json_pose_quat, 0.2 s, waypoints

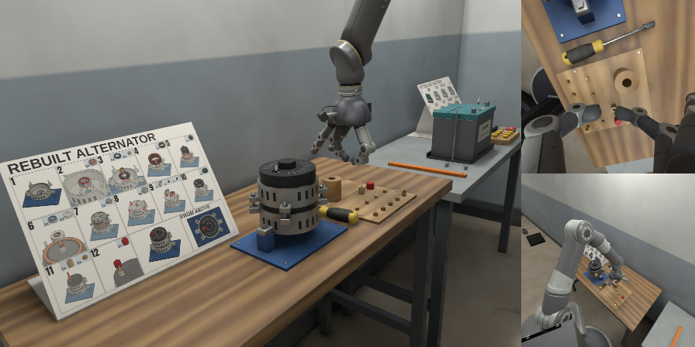R 307 -429 113, 0 1 -100, 8 -100 0, 20, tips 0 -23 158, 30 125 157, 0 20 160, -30 122 159. Base. Camera 900 428 433, -34 -88 -31, -92 38 -7
{"arm": {"position": [0.307, -0.429, 0.113], "rotation": [0.002, -0.999, -0.040, 0.000], "gripper": 0.020, "thumb": [0.000, -0.023, 0.158], "index": [0.030, 0.125, 0.157], "middle": [0.000, 0.020, 0.160], "ring": [-0.030, 0.122, 0.159]}, "base": [0.000, 0.000, 0.000]}

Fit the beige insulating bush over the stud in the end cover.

{"arm": {"position": [0.285, -0.439, 0.101], "rotation": [0.002, -1.000, -0.005, 0.000], "middle": [0.000, 0.021, 0.160], "ring": [-0.030, 0.126, 0.156]}}
